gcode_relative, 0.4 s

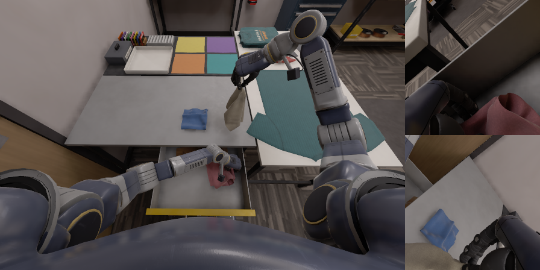R 539 -148 1063, 26 0 -97, 0 100 0, 0, tips 14 38 125, 25 49 125, 9 52 126, -10 43 56, -22 42 51. L 324 -161 650, 0 4 -100, 0 100 4, 16, tips 15 -31 124, 24 -62 125, 6 -62 125, -10 -41 63, -22 -40 57. Base. Head 0 60. Camera 100 -1 1436, 50 0 -87, 0 -100 0

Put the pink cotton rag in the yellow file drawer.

T2 G91 G1 X-0.4 Y-2.6 Z2.6 A-2.2 B0.1 C0.0 S29.5
T2 M100 (thumb) -0.5 7.5 0.2
T2 M100 (index) -0.2 -6.9 0.1
T2 M100 (middle) 0.0 -7.0 -0.5
T2 M100 (ring) 0.1 0.2 2.4
T2 M100 (little) 0.3 0.1 1.4
